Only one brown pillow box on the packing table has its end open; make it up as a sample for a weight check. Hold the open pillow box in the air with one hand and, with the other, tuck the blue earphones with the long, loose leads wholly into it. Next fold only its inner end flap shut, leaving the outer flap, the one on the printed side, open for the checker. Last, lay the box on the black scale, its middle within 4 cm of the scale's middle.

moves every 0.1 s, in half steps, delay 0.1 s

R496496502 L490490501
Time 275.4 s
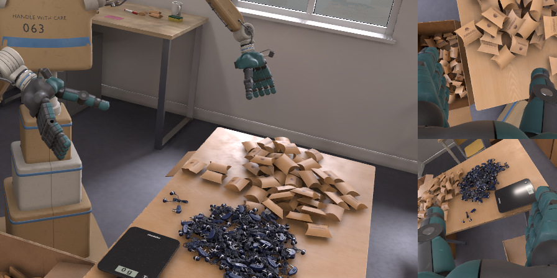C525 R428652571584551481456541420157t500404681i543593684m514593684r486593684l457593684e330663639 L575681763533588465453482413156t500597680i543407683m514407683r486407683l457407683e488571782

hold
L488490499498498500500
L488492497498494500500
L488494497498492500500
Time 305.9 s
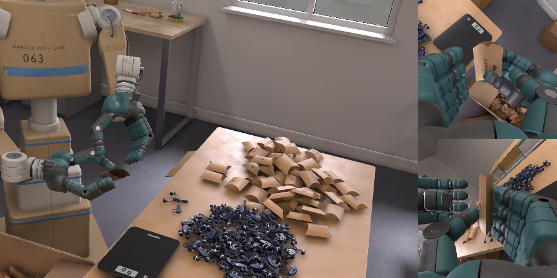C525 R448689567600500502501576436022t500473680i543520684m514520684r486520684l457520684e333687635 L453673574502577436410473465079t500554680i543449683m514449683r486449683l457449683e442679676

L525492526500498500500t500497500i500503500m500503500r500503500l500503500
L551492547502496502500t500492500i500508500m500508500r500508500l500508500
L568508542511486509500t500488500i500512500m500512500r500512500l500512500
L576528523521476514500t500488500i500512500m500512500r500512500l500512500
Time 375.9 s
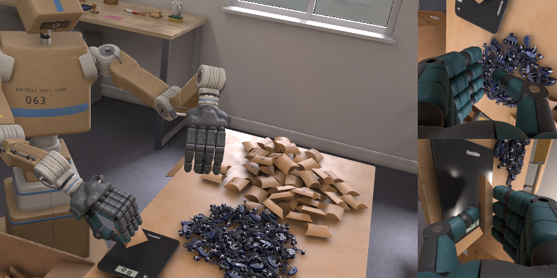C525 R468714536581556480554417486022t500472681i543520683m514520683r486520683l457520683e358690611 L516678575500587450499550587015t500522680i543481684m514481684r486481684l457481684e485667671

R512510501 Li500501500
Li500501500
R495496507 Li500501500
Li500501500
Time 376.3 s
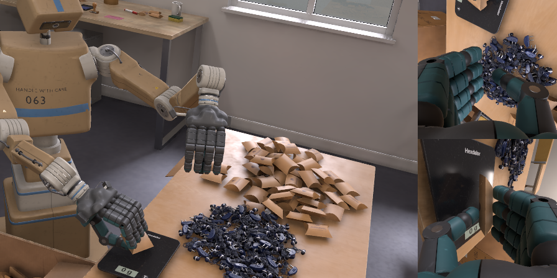C525 R471717535581556479554417486022t500472681i543520683m514520683r486520683l457520683e361684610 L516678575500587450499550587015t500522680i543481684m514481684r486481684l457481684e485667671

Li500501500
R495498507 Li500501500
R495502507 Li500501500
R493502509 Li500501500
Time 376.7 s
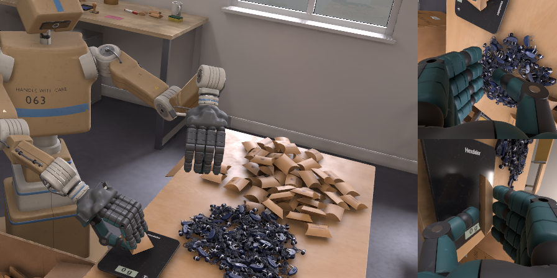C525 R472718535580556479554417486022t500472681i543520683m514520683r486520683l457520683e361684610 L516678575500587450499550587015t500522680i543481684m514481684r486481684l457481684e485667671

R493502509 Li500501500
R493504509 Li500501500
R493504509 Li500501500
R493504509 Li500501500
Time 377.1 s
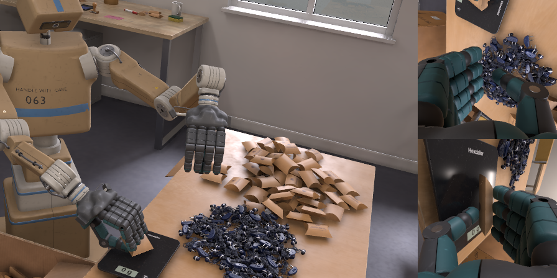C525 R471720535580556479554417486022t500472681i543520683m514520683r486520683l457520683e361685611 L516678575500587450499550587015t500522680i543481684m514481684r486481684l457481684e485667671

R493502509500500500500 Li500501500
R493504509 Li500501500
R495504507 Li500501500
R493494507 Li500501500
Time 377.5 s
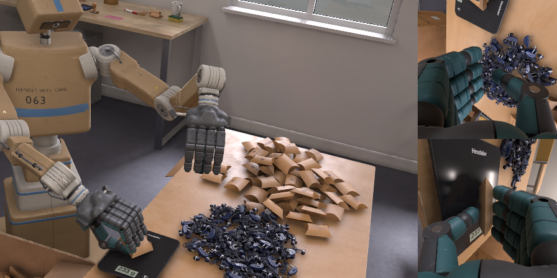C525 R471721535580556479554417486022t500472680i543520683m514520683r486520683l457520683e361685611 L516678576500587450499550587015t500522680i543481684m514481684r486481684l457481684e485667671

Li500501500
Li500501500
Li500501500
Li500501500
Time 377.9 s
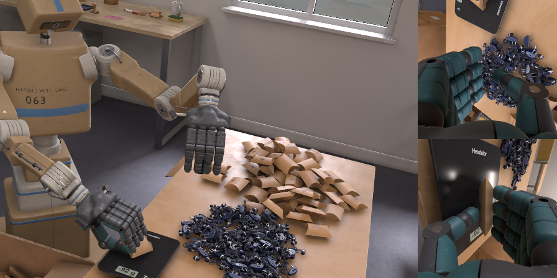C525 R471721535580556479554417486022t500472680i543520683m514520683r486520683l457520683e361685611 L516678575500587450499550587015t500522680i543481684m514481684r486481684l457481684e485667671

Li500501500
Rt500506498i500497499m500497499r500496499l500497499 Li500501500
R495492507500500500500t500502500i500499500m500499500r500499500l500499500 Li500501500
R495490507t500499500i500501500m500501500r500501500l500501500 Li500501500
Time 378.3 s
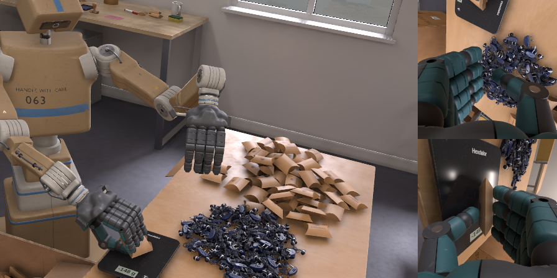C525 R471721535580556479554417486022t500472680i543520683m514520683r486520683l457520683e361685611 L516678575500587450499550587015t500522680i543481684m514481684r486481684l457481684e485667671

R495488509t500499500 Li500501500
R495488509t500498500i500502500m500502500r500502500l500502500 Li500501500
R495490509t500498500i500502500m500502500r500502500l500502500 Li500501500
R495490509t500496500i500505500m500505500r500506500l500505500 Li500501500
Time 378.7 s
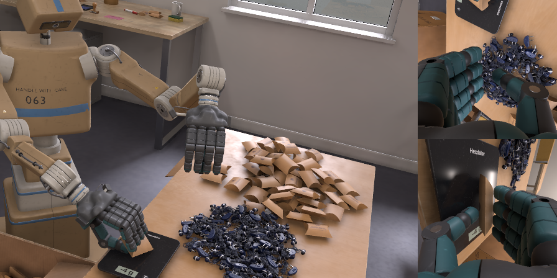C525 R471720535580556479554417486026t500470681i543522684m514522684r486522684l457522684e361685611 L516678575500587450499550587015t500522680i543481684m514481684r486481684l457481684e485667671

R491490509t500493500i500509500m500509500r500510500l500509500 Li500501500
R487492509r500508500 Li500501500
R481494510t500496500 Li500501500
R475494510t500499500 Li500501500
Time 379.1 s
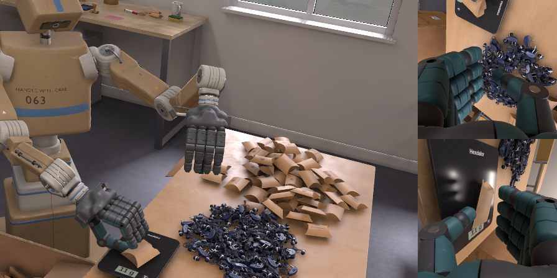C525 R470719535580556479554417486041t500464681i543530684m514530684r486530684l457530684e360688611 L516678575500587450499550587015t500522680i543481684m514481684r486481684l457481684e485667671

R473496511500500500500t500501500 Li500501500
R473494511 Li500501500
R473494511 Li500501500
R473496511 Li500501500
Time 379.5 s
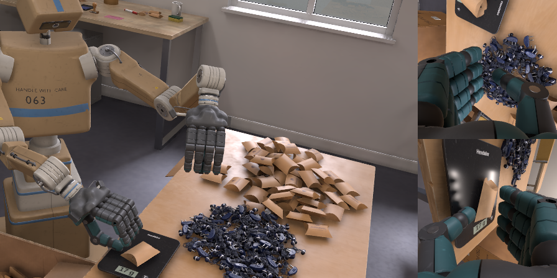C525 R464719537580556479554417486041t500464681i543531684m514531684r486531684l457531684e355695612 L516678575500587450499550587015t500522680i543481684m514481684r486481684l457481684e485667671

R473496511 Li500501500
R471496509 Li500501500
R467488509 Li500501500
R463476512 Li500501500
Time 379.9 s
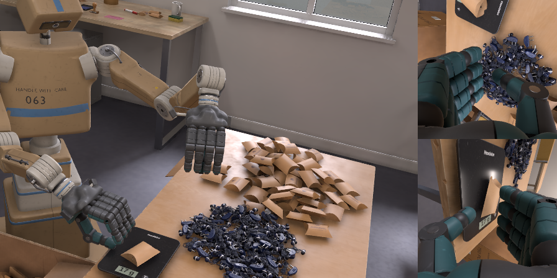C525 R459719538580556479554417486041t500465681i543531684m514531684r486531684l457531684e352699613 L516678575500587450499550587015t500522680i543481684m514481684r486481684l457481684e485667671

R459460514 Li500501500
R453446514 Li500501500
R451440515 Li500501500
R451442515 Li500501500
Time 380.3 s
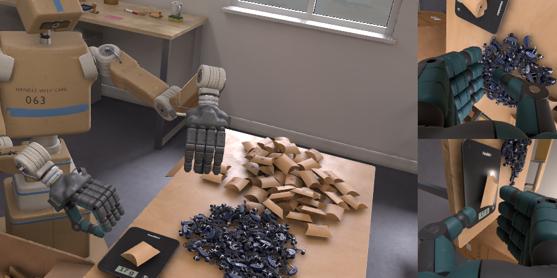C525 R450710540580556478554417486041t500465681i543531684m514531684r486531684l457531684e347704613 L516678575500587450499550587015t500522680i543481684m514481684r486481684l457481684e485667671

R467458511 Li500501500
R484480505 Li500501500
Li500501500
Li500501500
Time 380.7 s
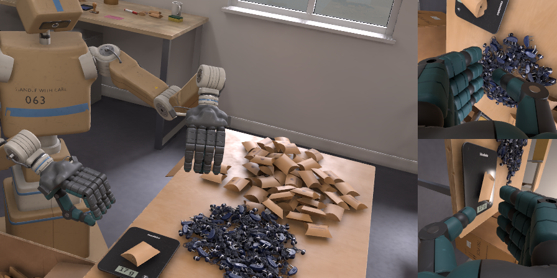C525 R445704542580556479554417486041t500465681i543531684m514531684r486531684l457531684e343705612 L516678576500587450499550587015t500522680i543481684m514481684r486481684l457481684e485666671

Li500501500
Li500501500
R498496500 Li500501500
Li500501500
R498496500 Li500501500
Li500501500
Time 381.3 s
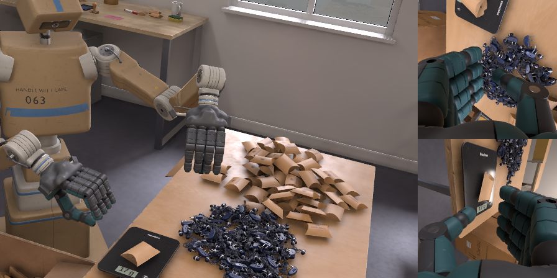C525 R445704542580556479554417486041t500465681i543531684m514531684r486531684l457531684e343704612 L516678575500587450499550587015t500522680i543481684m514481684r486481684l457481684e485667671

Li500501500
Li500501500
Li500501500
Li500501500
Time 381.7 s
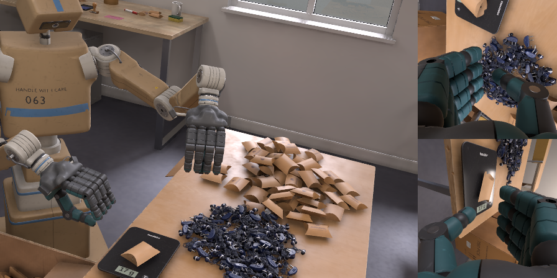C525 R445703542580556479554417486041t500465681i543531684m514531684r486531684l457531684e343704612 L516678575500587450499550587015t500522680i543481684m514481684r486481684l457481684e485667671

Li500501500
Li500501500
